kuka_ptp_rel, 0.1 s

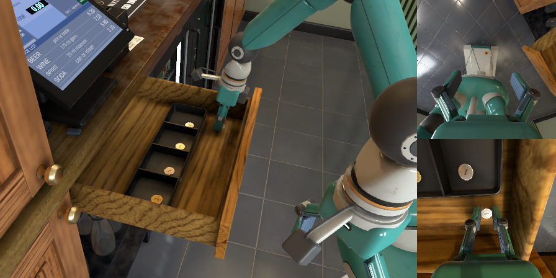R joints 67 14 111 -10 29 -15, 227 -600 17, 9 -10 -99, -71 -71 0, 22. L joints -43 38 74 -14 83 47, 432 -72 244, 0 0 -100, 0 -100 0, 96. Torso joints 485. Camera 715 33 650, -44 -61 -66, -85 52 9

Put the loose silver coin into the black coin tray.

R: PTP_REL {A1 -0.02, A2 -0.01, A3 0.01, A4 -0.03, A5 0.01, A6 0.05}
R: GRIP(13.6)
